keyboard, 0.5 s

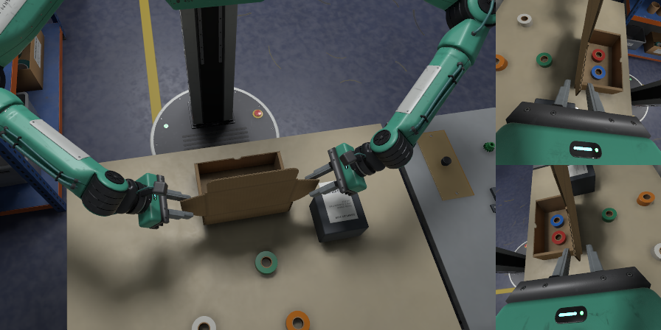R -93 921 350, 70 70 14, 19 1 -98, 32. L 212 918 412, -69 71 -13, -19 0 98, 32. Base. Camera 1860, 5 89 45, 100 -6 0

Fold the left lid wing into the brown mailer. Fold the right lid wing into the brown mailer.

R> d6 f6 w2 L> a6 f6 s1
